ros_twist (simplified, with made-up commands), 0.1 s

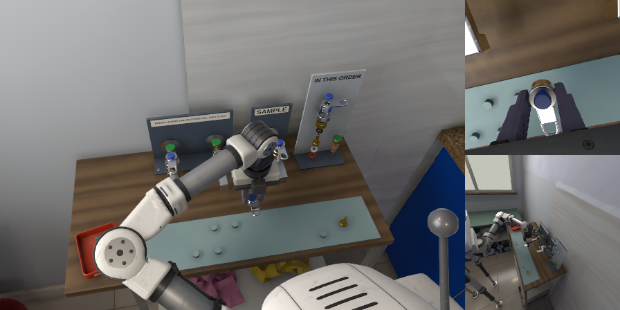R 623 -102 83, 0 -1 -100, -17 -99 1, 30. Base. Camera 115 164 924, 60 -24 -76, -34 -94 3

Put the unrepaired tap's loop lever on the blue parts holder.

twist: {linear: {x: -0.055, y: -0.024, z: -0.132}, angular: {x: 0.00, y: 0.00, z: 0.00}}
gripper: {position: 0.000}
cmd_vel: {linear: {x: 0.000, y: 0.000}, angular: {z: 0.00}}
